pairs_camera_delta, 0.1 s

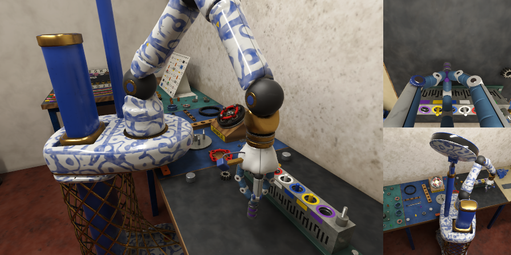R 153 168 558, 3 91 41, 16 -41 90, 5, tips 0 -11 146, 9 5 146, -9 5 147. Base. Camera 509, -4 -91 -41

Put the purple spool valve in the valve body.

position x=+55 y=-30 z=-19 rotation rx=+0.1 ry=+0.0 rz=+0.1 grip=-5 thumb thumb_x=+0 thumb_y=+10 thumb_z=-5 index index_x=-13 index_y=-7 index_z=-7 middle middle_x=+14 middle_y=-8 middle_z=-8
